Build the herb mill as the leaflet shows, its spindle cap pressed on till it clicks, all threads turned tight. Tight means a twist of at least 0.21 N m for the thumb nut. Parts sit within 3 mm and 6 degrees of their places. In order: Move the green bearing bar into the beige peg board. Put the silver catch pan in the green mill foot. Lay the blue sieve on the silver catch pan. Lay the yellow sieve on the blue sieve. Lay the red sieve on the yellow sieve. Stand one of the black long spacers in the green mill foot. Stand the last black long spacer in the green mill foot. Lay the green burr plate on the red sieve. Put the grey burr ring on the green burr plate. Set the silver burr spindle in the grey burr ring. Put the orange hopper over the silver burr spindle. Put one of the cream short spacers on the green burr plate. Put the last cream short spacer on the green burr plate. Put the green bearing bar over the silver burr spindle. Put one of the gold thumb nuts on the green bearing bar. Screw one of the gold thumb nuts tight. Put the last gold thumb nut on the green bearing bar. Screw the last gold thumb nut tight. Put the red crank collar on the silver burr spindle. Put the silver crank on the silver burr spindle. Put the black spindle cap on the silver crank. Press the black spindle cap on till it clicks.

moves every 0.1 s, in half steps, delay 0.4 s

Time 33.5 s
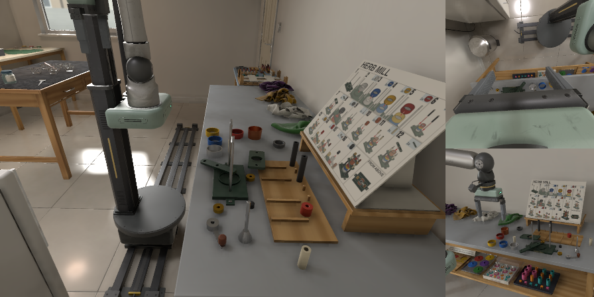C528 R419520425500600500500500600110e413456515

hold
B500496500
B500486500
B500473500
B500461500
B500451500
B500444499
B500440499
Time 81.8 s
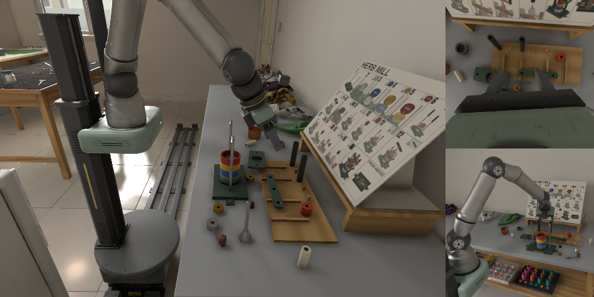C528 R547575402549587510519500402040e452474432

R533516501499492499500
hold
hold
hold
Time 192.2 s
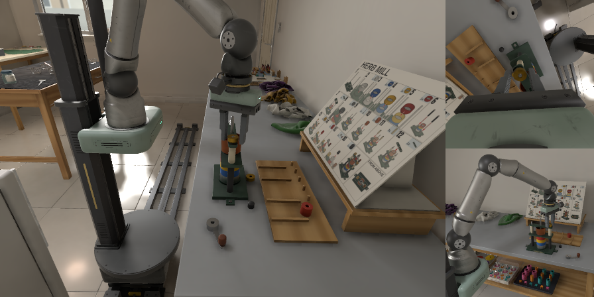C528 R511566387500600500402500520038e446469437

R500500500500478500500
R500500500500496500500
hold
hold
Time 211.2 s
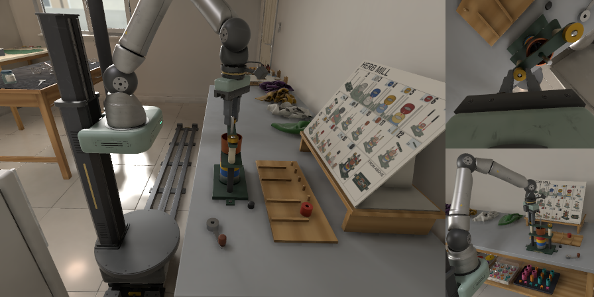C528 R510566416500600500429500429025e463470484

R500502500500500500513
hold
hold
hold
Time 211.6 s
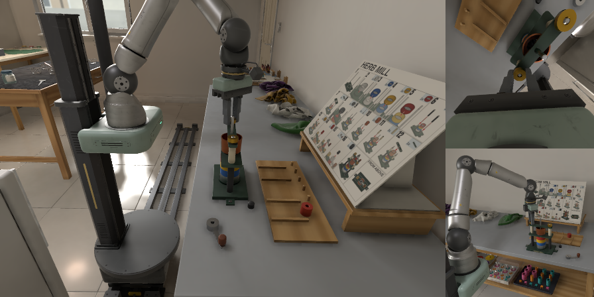C528 R510566416500600500426500433025e464471485

R500500500500490500500
R500500500500450500500
R500500500500406500500
R499500499500386500500
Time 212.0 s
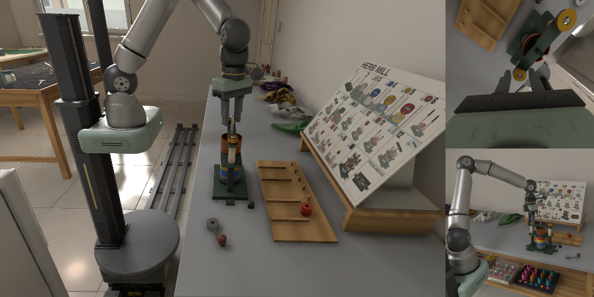C528 R511566416500600500426500433038e464471485

R500500500500384500500
R500498500500384500500
R500498500500382500500
R500500500500384500500
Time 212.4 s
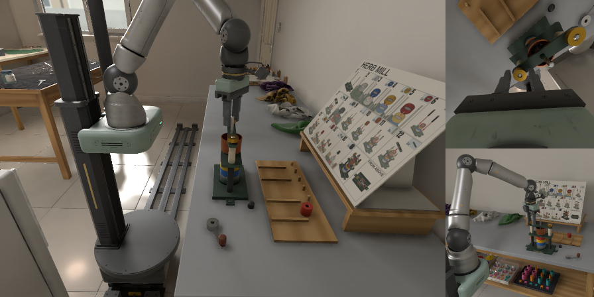C528 R510566416500600500466500406038e459468479

R500500500500384500500
R500500500500382500500
R500500500500382500500
R500500500500384500500
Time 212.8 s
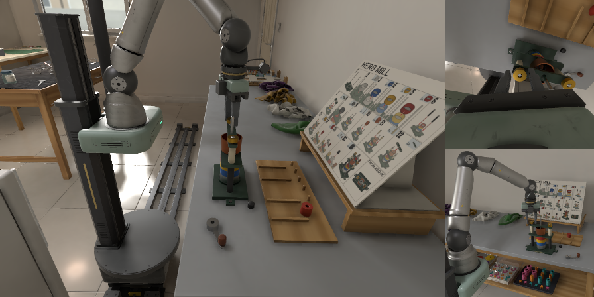C528 R510566416500600500553500415038e454465472

R500500500500384500500
R500500500501384501500
R500500500501384501500
R500500500500384500500
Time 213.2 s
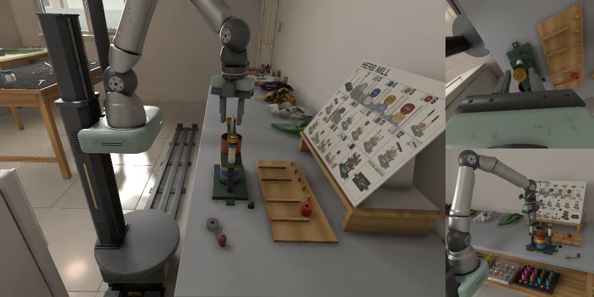C528 R510566416500600500599500488038e450463467

R500500500500384500500
R500500500500382500500
R500500500500382500500
R500500500500384500500
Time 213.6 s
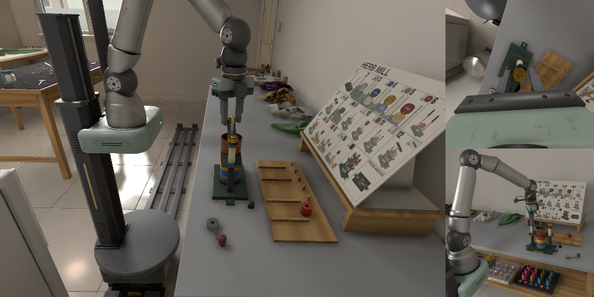C528 R510566416500600500571500570038e448462464

R500500500500384500500
R500500500500384500500
R500500500500384500500
R500498500500384500500
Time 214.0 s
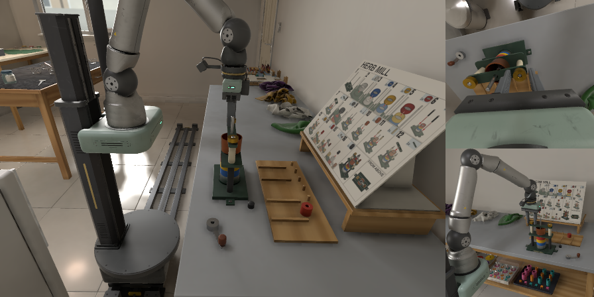C528 R510566416500600500489500599038e446462460

R500498500500384500500
R500500500500382500500
R500500500500382500500
R500500500500384500500
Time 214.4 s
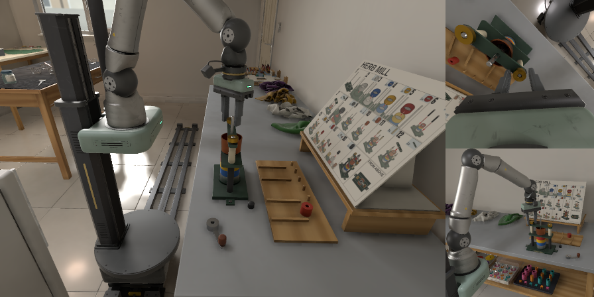C528 R511566416500600500416500554038e444462458

R500500500500392500500
R500500500500432500500
hold
R500500500
